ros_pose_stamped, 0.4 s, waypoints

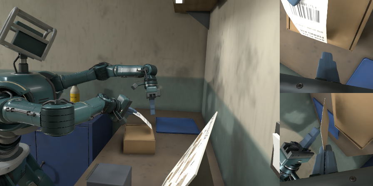R 510 -5 1062, 65 68 -35, -49 2 -87, 0. L 607 54 1045, 8 -28 -96, 4 96 -28, 0. Base. Camera 461 -1090 1352, 7 98 -18, 100 -6 3
right_pose: {position: {x: 0.5097, y: -0.0047, z: 1.0617}, orientation: {x: -0.691, y: 0.445, z: -0.108, w: 0.559}}
right_gripper: {position: 0.0001}
left_pose: {position: {x: 0.6066, y: 0.0542, z: 1.0447}, orientation: {x: 0.015, y: 0.989, z: -0.143, w: 0.042}}
left_gripper: {position: 0.0000}
base: {forward: 0.0000, left: 0.0000, turn_left: 0.000}

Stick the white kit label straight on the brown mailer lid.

right_pose: {position: {x: 0.5093, y: -0.0046, z: 1.0376}, orientation: {x: -0.693, y: 0.442, z: -0.106, w: 0.560}}
right_gripper: {position: 0.0000}
left_pose: {position: {x: 0.5996, y: 0.0470, z: 1.0252}, orientation: {x: 0.015, y: 0.989, z: -0.143, w: 0.042}}
base: {forward: 0.0000, left: -0.0001, turn_left: 0.000}
